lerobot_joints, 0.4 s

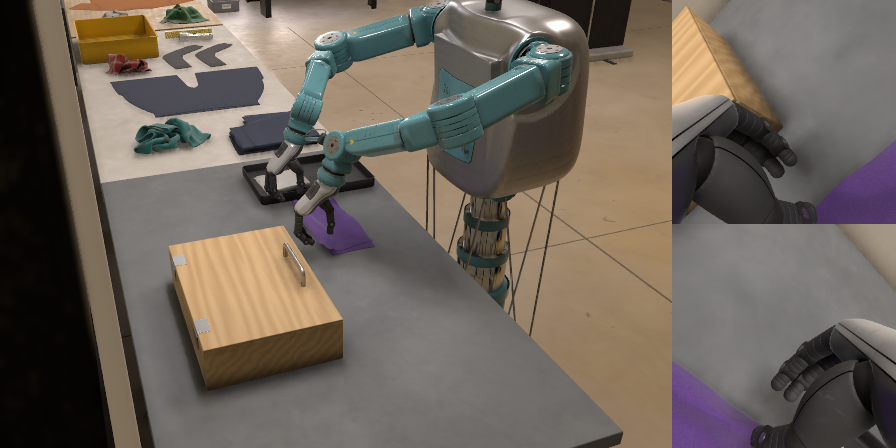R joints 79 24 -95 83 55 -67 68, 535 -100 907, -24 0 -97, 97 0 -24, 35, tips 15 22 124, 21 72 125, 4 72 126. L joints 89 26 -111 85 63 -57 72, 534 124 907, -24 0 -97, -97 0 24, 35, tips 15 -22 124, 21 -72 126, 4 -72 126. Torso joints 372. Base. Camera 1010 1498 1736, -31 -82 -48, -94 35 0
{"right_j1.pos": 78.6, "right_j2.pos": 24.2, "right_j3.pos": -94.9, "right_j4.pos": 82.9, "right_j5.pos": 54.7, "right_j6.pos": -66.8, "right_j7.pos": 67.8, "right_grip.pos": 36, "right_thumb_x.pos": 15.0, "right_thumb_y.pos": 21.7, "right_thumb_z.pos": 124.2, "right_index_x.pos": 21.1, "right_index_y.pos": 71.6, "right_index_z.pos": 125.5, "right_middle_x.pos": 4.0, "right_middle_y.pos": 71.9, "right_middle_z.pos": 125.6, "left_j1.pos": 89.0, "left_j2.pos": 25.6, "left_j3.pos": -110.7, "left_j4.pos": 84.6, "left_j5.pos": 63.0, "left_j6.pos": -57.2, "left_j7.pos": 71.9, "left_grip.pos": 37, "left_thumb_x.pos": 14.5, "left_thumb_y.pos": -21.6, "left_thumb_z.pos": 124.4, "left_index_x.pos": 21.3, "left_index_y.pos": -71.9, "left_index_z.pos": 125.6, "left_middle_x.pos": 4.2, "left_middle_y.pos": -71.7, "left_middle_z.pos": 125.6, "t1.pos": 372.1, "forward.pos": 0.0, "left.pos": 0.0, "turn_left.pos": 0.0}

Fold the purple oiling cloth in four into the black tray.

{"right_j1.pos": 80.0, "right_j2.pos": 29.0, "right_j3.pos": -97.2, "right_j4.pos": 95.1, "right_j5.pos": 48.5, "right_j6.pos": -65.7, "right_j7.pos": 72.3, "right_grip.pos": 37, "right_thumb_x.pos": 15.1, "right_thumb_y.pos": 21.4, "right_thumb_z.pos": 124.2, "right_index_x.pos": 21.1, "right_index_y.pos": 71.6, "right_index_z.pos": 125.5, "right_middle_x.pos": 4.1, "right_middle_y.pos": 71.7, "right_middle_z.pos": 125.5, "left_j1.pos": 90.4, "left_j2.pos": 29.3, "left_j3.pos": -111.2, "left_j4.pos": 92.6, "left_j5.pos": 57.3, "left_j6.pos": -55.5, "left_j7.pos": 73.4, "left_grip.pos": 37, "left_thumb_x.pos": 14.7, "left_thumb_y.pos": -21.3, "left_thumb_z.pos": 124.4, "left_index_x.pos": 21.3, "left_index_y.pos": -71.7, "left_index_z.pos": 125.6, "left_middle_x.pos": 4.2, "left_middle_y.pos": -70.9, "left_middle_z.pos": 125.5, "t1.pos": 372.1, "forward.pos": 0.0, "left.pos": 0.0, "turn_left.pos": 0.0}
